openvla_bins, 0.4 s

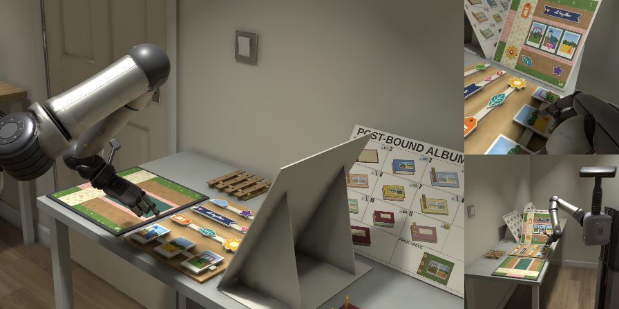R -201 129 1384, 36 63 69, 73 26 -63, 44, tips 13 1 105, 13 79 105, 5 36 62, -9 33 55. Base. Camera 1509, 3 -94 -35

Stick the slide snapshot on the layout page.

128 135 130 128 128 128 126 128 127 127 128 126 128 128 128 128 128 129 127 128 128 128
